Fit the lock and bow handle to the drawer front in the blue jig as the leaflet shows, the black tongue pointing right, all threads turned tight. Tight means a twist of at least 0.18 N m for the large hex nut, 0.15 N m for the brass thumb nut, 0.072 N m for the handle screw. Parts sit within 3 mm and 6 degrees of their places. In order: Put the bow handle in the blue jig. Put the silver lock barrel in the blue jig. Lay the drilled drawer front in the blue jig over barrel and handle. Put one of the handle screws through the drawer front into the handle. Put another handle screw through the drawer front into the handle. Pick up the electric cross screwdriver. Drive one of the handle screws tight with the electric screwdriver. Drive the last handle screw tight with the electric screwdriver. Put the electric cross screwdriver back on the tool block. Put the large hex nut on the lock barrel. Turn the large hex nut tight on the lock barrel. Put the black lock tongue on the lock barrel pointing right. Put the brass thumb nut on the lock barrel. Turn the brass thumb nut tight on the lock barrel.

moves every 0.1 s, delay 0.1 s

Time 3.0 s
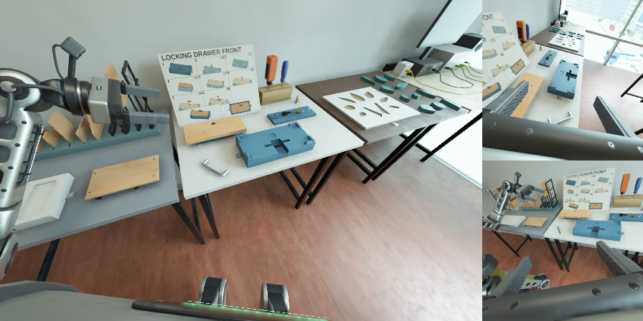C549 R573535269432542560567501575110e609571195 L453552340582536543546503411110e392575260

hold
R500497500 L500497500
R500490500e501490500 L500490500e500491500
R500482500e500482500 L500482500e500482500
R500477500e501477501 L500476500e500477500
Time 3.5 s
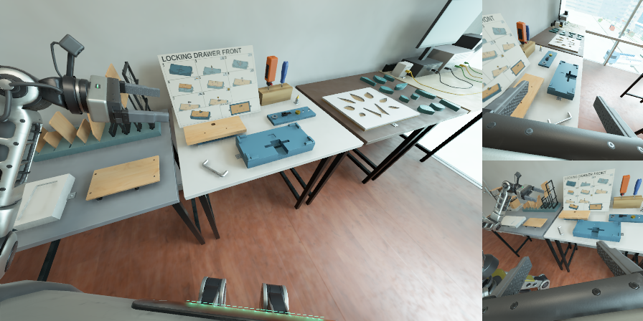C549 R573534269432542560567501575110e609571195 L453552340582536543546503411110e392576260

R500476500e502477501 L500476500e499477501
R500478500e501478500 L500478500e499478500
R500484500e496483498 L500484500e501482498
R500493500e495491498 L500493500e502490497
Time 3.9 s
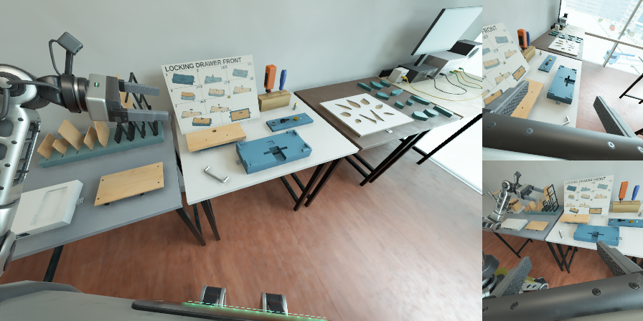C549 R573533269432542560567501575110e610571195 L453551340582536543546503411110e391575260

hold
hold
hold
hold
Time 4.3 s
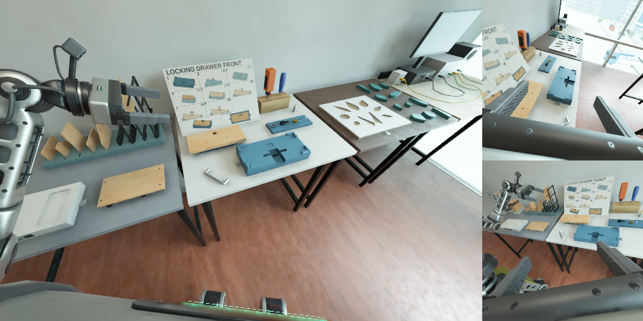C549 R573535269432542560567501575110e608571195 L453553340582536543546503411110e392575260

B500500499
B500500493
B500500482
B500500468
R501500499 L501500500 B500500456
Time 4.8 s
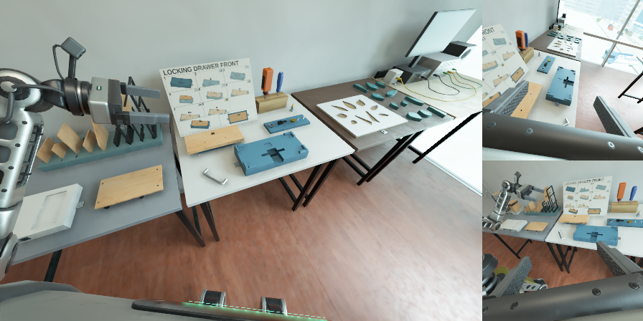C549 R573535269432542560567501575110e609571195 L453552340582536543546503411110e392575260

B500500445
B500500436
L501499500 B500500429
B500500425
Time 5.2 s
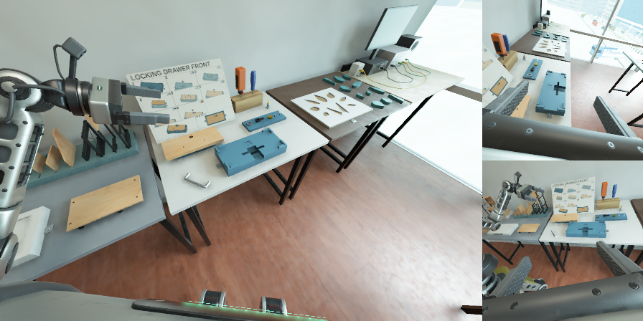C549 R573535269432542560567501575110e608571195 L453553340583536543545503411110e392575260

B500500423
L500500500 B500500423
B500500426
B500500432
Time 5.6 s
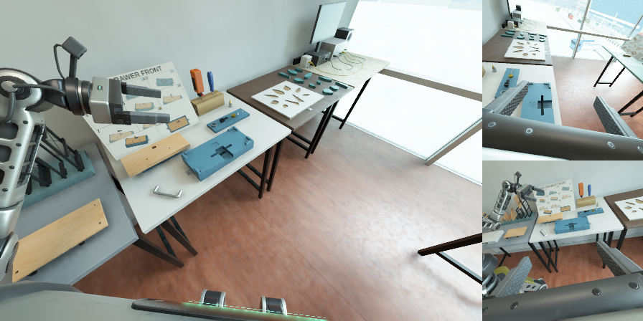C549 R573535269432542560567501575110e608571195 L453552340583536543545503411110e392575260

B500500440
L499500500 B500500450
B500500461
B500500474
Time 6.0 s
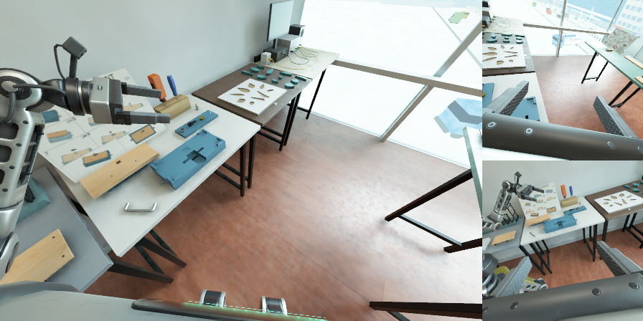C549 R573535269432542560567501575110e608571194 L453552340582536543545503411110e392575261

L499500500 B500500487
R499500501 L498500499 B503500497
B510500501
B521500501
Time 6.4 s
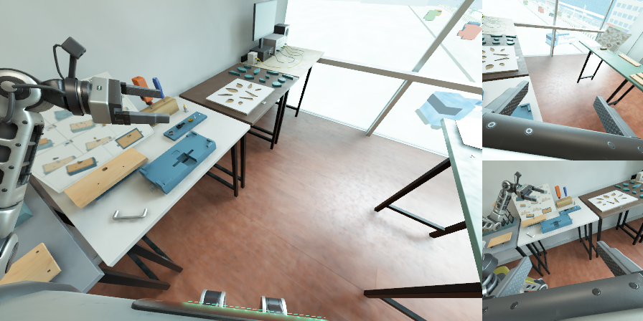C549 R573535270432542560567501575110e609571196 L453552340582536543546503411110e392575261

B531500500
B540500500
R500500501 B547500500
B554500500
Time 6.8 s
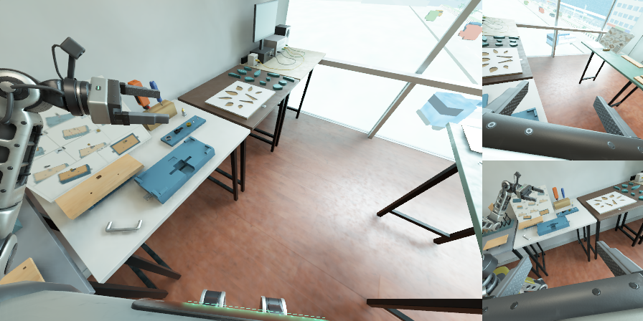C549 R573535270432542560567501575110e609571195 L453552340582536543546503411110e392575260

B560500500
B565500500
B568500500
B569500500
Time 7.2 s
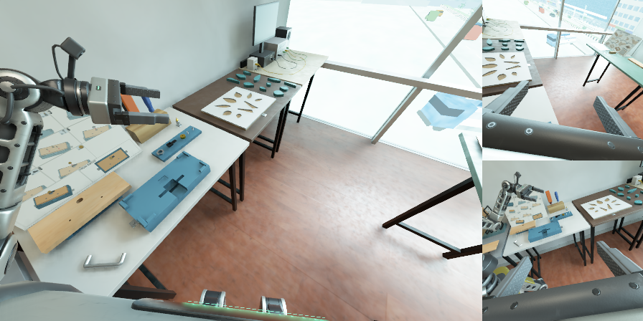C549 R573535269432542560567501575110e609571199 L453552340582536543546503411110e392575263

B569500500
B569500500
B566500500
B562500500
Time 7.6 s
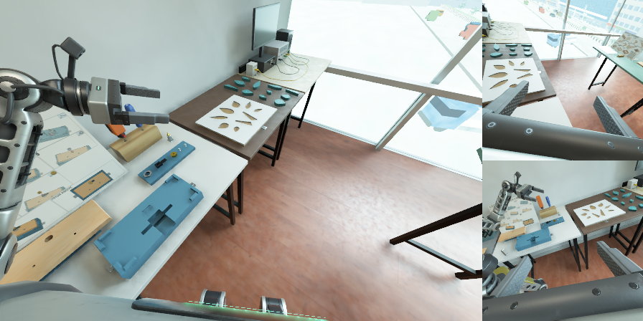C549 R573535269432542560567501575110e609571195 L453552340582536543546503411110e392575260

B557500500
B551500500
L500500500 B543500500
B535500500
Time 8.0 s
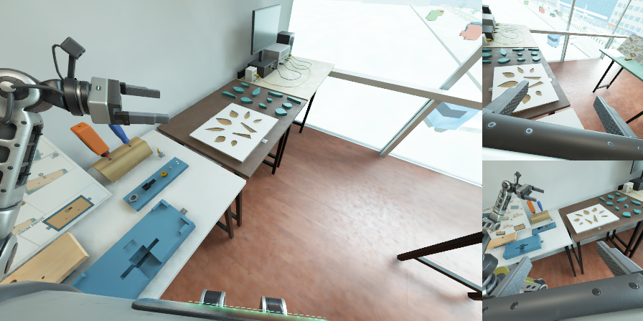C549 R573535269432542560567501575110e609571195 L453553340582536543545503411110e392575259

B526500500
B516500500
L500499499
B500500504
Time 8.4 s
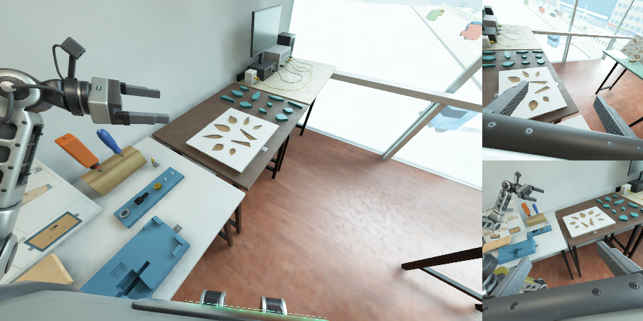C549 R573535269432542560567501575110e609571194 L453553340582537543545503411110e392575259

B499500512
B500500523
B501500532
L499500500 B501500540
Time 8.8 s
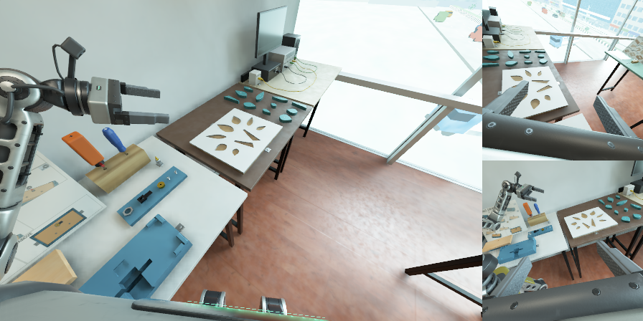C549 R573535269432542560567501575110e609571195 L453552340582536543546503411110e392575260

B500500548
B500500556
R499500500 L499500499 B500500563
B500500569
